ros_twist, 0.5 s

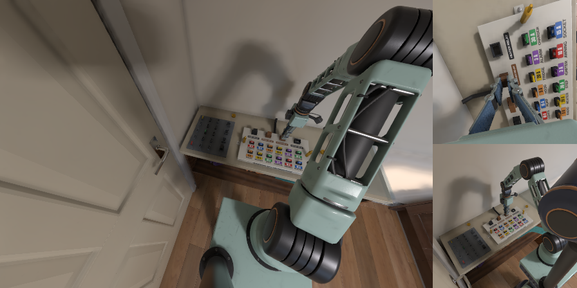R 542 -73 63, 1 0 -100, -100 -3 -1, 14. Base. Camera -17 155 702, 52 15 -84, 28 -96 0

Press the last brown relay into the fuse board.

twist: {linear: {x: 0.002, y: -0.001, z: 0.025}, angular: {x: 0.00, y: 0.00, z: 0.00}}
gripper: {position: 0.000}
cmd_vel: {linear: {x: 0.000, y: 0.000}, angular: {z: 0.000}}
